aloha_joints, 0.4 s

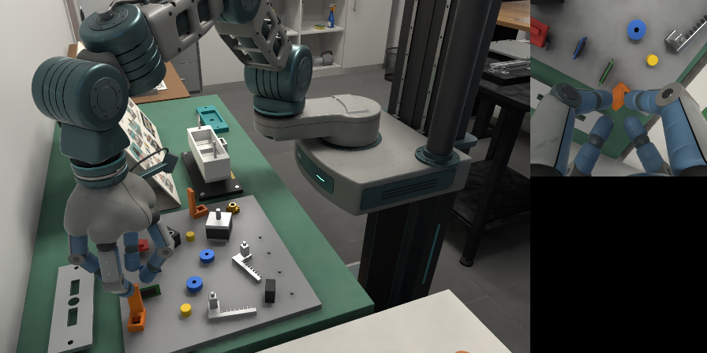R joints 9 -50 40 72 0 69 -33, 578 289 949, 0 0 -100, 26 97 0, 26, tips 0 -23 158, 22 0 157, 0 22 157, -22 0 157. Torso joints 590. Base. Camera 545 741 1359, -30 -80 -53, -93 36 -1
[0.153, -0.879, 0.691, 1.250, -0.001, 1.206, -0.583, 0.16, 0.000, -0.023, 0.158, 0.022, 0.000, 0.157, 0.000, 0.022, 0.157, -0.022, 0.000, 0.157, 0.590, 0.000, 0.000, 0.000]

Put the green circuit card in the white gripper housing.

[0.165, -0.892, 0.708, 1.274, -0.003, 1.156, -0.589, 0.10, 0.000, -0.018, 0.158, 0.017, 0.000, 0.157, 0.000, 0.017, 0.157, -0.017, 0.000, 0.157, 0.590, 0.000, 0.000, 0.001]
